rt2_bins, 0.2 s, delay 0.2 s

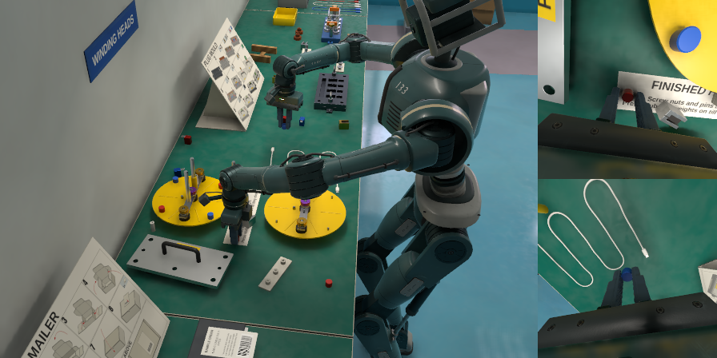R 455 -255 122, -1 1 -100, 97 -25 -1, 17. L 532 200 17, 0 0 -100, -10 -99 0, 27. Base. Camera 256 1382 1135, 12 -79 -60, -99 -15 0

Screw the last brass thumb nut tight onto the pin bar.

0 128 130 128 128 128 130 255 128 128 130 128 128 128 255 128 128 128
